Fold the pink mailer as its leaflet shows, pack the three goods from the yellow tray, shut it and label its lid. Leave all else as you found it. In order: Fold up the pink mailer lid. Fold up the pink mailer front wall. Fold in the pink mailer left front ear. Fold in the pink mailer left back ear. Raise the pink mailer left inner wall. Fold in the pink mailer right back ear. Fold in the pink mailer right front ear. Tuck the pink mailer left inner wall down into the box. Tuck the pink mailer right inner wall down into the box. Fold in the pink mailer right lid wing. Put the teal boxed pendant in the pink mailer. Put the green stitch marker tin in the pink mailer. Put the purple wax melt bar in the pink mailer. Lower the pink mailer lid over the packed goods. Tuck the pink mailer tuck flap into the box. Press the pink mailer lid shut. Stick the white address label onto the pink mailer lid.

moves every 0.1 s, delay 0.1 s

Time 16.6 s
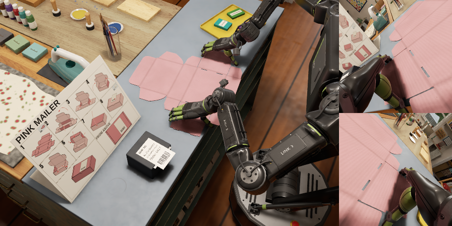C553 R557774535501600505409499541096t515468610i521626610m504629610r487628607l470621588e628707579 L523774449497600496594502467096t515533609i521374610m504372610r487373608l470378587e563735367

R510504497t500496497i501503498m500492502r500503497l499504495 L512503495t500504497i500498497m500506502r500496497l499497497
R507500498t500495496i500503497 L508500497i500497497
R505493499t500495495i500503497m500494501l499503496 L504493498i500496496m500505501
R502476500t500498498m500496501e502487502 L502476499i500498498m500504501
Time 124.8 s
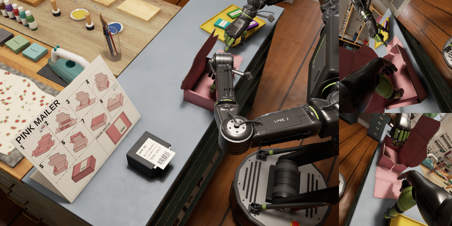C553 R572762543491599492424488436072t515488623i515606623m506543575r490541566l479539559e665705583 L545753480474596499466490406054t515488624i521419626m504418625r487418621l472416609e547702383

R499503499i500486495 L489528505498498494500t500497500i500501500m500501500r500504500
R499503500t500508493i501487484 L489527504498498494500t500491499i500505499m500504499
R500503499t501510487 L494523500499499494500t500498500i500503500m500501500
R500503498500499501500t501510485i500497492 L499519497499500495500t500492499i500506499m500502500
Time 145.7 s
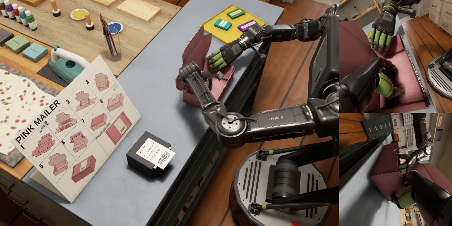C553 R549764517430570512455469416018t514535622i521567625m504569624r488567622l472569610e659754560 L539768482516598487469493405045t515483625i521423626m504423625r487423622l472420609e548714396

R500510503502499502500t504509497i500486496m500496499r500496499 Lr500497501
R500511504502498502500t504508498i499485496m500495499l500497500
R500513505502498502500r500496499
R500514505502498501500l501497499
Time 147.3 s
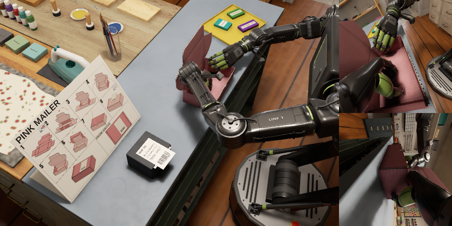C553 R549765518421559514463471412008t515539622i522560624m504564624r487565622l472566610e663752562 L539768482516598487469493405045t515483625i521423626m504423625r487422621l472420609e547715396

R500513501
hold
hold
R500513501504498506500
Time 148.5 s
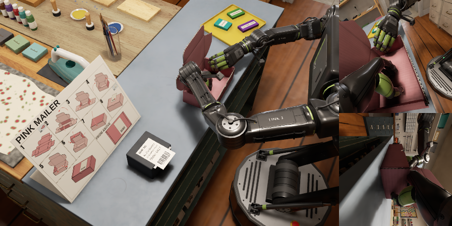C553 R548765518418555515464472411007t516539622i521559624m504563624r487565622l473565609e664753561 L539768482516598488469493405045t515483625i521423626m504423625r488422622l472420609e548715396

Rt500499500i500501500m500501500r500501500l500501500
Rt499497500i500503500m500504500r500504500l500504500 Lr501500500
R501509501t499495500i500505500m500506500r500505500l500507500
Ri500504500m500503500l500505500
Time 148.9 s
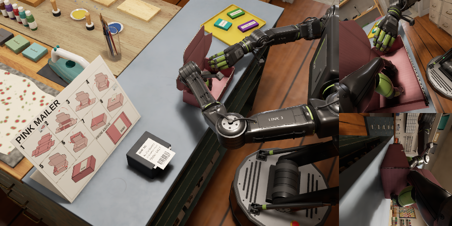C553 R548765518417553515466472410012t516536623i521561625m504565624r487568622l473567609e665752561 L539768482516598487469493405045t515483625i521423626m504423625r488422622l472420609e548715396

Rr500501500 Lr499500500
Ri500501500 Lm499482504r499500500
R502508501t500494501i500506500m500503500r500503500l500504500
R507499498501499500500t499491501i500508500m500504500
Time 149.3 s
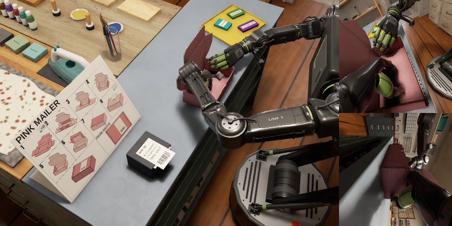C553 R548764518416553515466472410018t516533623i521565625m504567624r487570622l472571609e665752562 L539768482517598487469493405045t515483625i521423626m504423625r488423621l472420609e548715396

R511488495499500498500t499490501i500509500m500505500r500504499l500505500e507500499
R512477493497501498500t499490501i499510500m500506501r500504499l500505500e505501498
R512473493496502496500t500492501i500506501m500506501r500504500l500505500e501502498
R512473493496503494500t500492501i500505501m500507501r500506500l500506500e497502499
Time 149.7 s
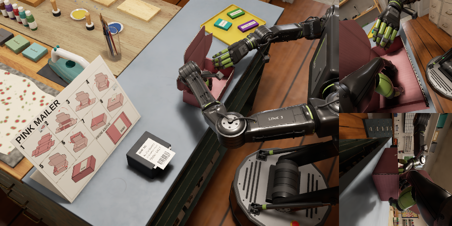C553 R554757515420559514463470412041t515520624i521578625m504575625r487576621l472578609e666753561 L539768482517598487469493405045t515483625i521423626m504424625r488423621l472420609e548715396

R510473495495503494500t500493500m500506500r500505500l500505500
R507469504492505493500t500486500i500511500m500513500r500513500l500512499
R503465514489507491500 Lm500481504r499499501
R499464519488508490500e481486514
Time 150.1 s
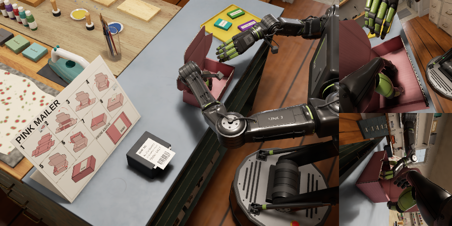C553 R558744517428569512453465419065t515507625i521587626m504587625r487588622l472590609e662751563 L539768482517598487469493405045t515483625i521423626m504424625r488423621l472420609e548714396

R496466521487509489500e478484515 Lm500480504
R492469522487509489500e477485513 Lr499498501
R488471523487509490500e476486510
R483475524487509491500e475486508
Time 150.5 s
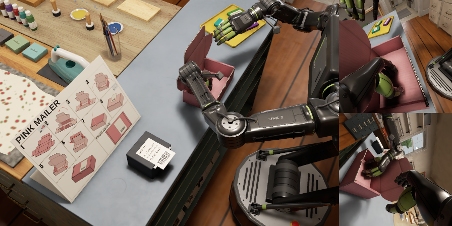C553 R556732524440580506439459432070t515504624i521590626m504589625r487590622l472591608e654746567 L539768482517598487469493405045t515483625i521423626m504424625r488423622l472420609e548714396

R479480524487508490500
R475487522488508490500
R472492519488509490500
R470499515488509490500 Lr499497501
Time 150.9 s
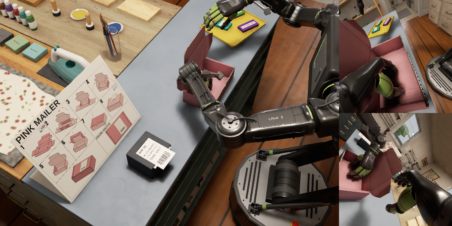C553 R546724535455589495423458451071t515504624i521590626m504589625r487590622l472591608e639740570 L539768482517598487469493405045t515483625i521423626m504424625r488423622l472420609e548714396

R470504511488509490500e469502488
R471508506488509490500e460517471 Lm500479504
R474511500488509490500e454526455 Lm500479503
R478514494488509489500e455527445
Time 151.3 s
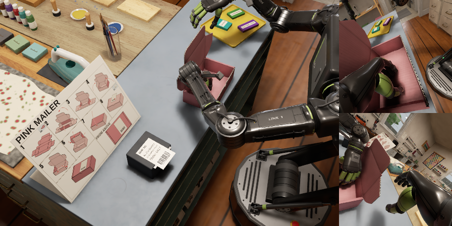C553 R534727537468593482412463470071t515504624i521590626m504589625r487590622l472591608e622746558 L539768482517598487469493405045t515483625i521423626m504424625r488423622l472420609e547714396

R483516491489509489500e460521441
R488516487489509490500e465516439 Lr499497501
R494514484489508491500e473511442
R505509487493505494500e486509460
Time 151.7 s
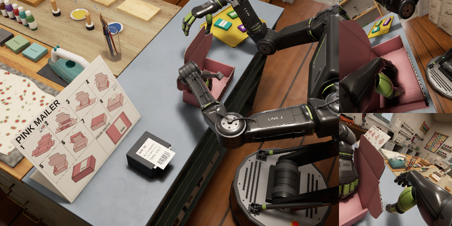C553 R529734531479592468404474486071t515504624i521590626m504589625r487590622l472591608e607753533 L539768482517598487469493405045t515483625i521423626m504423625r488423622l472420609e548714396

R515502492e498508479 Lr499497501
R520500492e503509484
R520501488e503509482
R514501485e501507481
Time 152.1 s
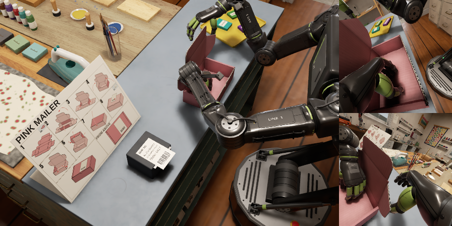C553 R535735527480592467404475488070t514505624i521590626m504589625r487590622l472591608e606756526 L539768482516598487469493405045t515483625i521423626m504423625r488422621l472420609e548714396

R508500484e499504482
R502499483t503497500e497501483
R497499483t505497500e496500484
R493498485e495498486
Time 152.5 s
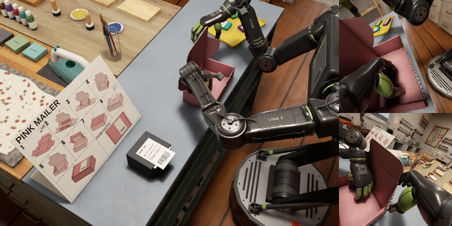C553 R537735520480592467404475488070t511504624i521590626m504589625r487590622l472591608e606758518 L539768482516598488469493405045t515483625i521423626m504423625r487423621l473420609e548714396

R491497488t506499500e494496489
R490497489t506501500e494496491 Lm501481504
R490498491
R492498493t505504501
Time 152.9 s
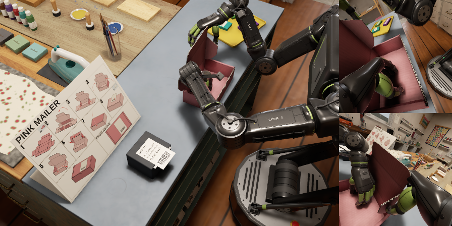C553 R534734514481592466404476488074t515500624i521590626m504589625r487590622l472591608e603756512 L539768482516598488469493405045t515483625i521423626m504423625r488423621l473420609e548714396

R496499497t504505501
R502500502t504506501
R508501507t503507501
R509501512t502506500
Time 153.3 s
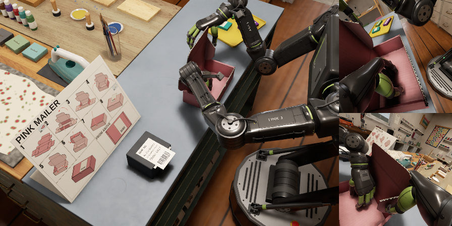C553 R534734515481592466404476488072t517503625i521590626m504589625r487590622l472591608e604757513 L539768482516598488469493405045t515483625i521423626m504423625r488423621l473420609e548714396

R507500515500501500500t501505500e505502513
R504500516e504501517
R502500517t500502500e503500517 Lm500481504
R498500517t499501500e502498516 Lr498497501
